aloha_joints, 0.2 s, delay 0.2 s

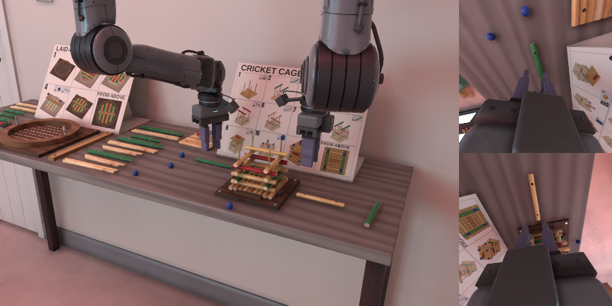R joints -17 6 -20 102 1 -85 110, 303 -145 105, -1 0 -100, -100 1 1, 28. L joints -8 -3 -14 87 24 -78 52, 360 164 65, 0 0 -100, 88 -47 0, 28. Torso joints 650. Base. Camera -629 -400 501, 83 42 -38, 46 -89 1
[-0.145, -0.054, -0.241, 1.510, 0.414, -1.363, 0.907, 0.30, -0.293, 0.100, -0.344, 1.784, 0.020, -1.478, 1.916, 0.30, 0.650, 0.000, 0.000, 0.000]

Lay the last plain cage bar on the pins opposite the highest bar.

[-0.092, -0.154, -0.178, 1.381, 0.600, -1.266, 1.122, 0.30, -0.303, 0.076, -0.231, 1.606, -0.017, -1.296, 1.836, 0.30, 0.650, 0.000, 0.000, 0.000]
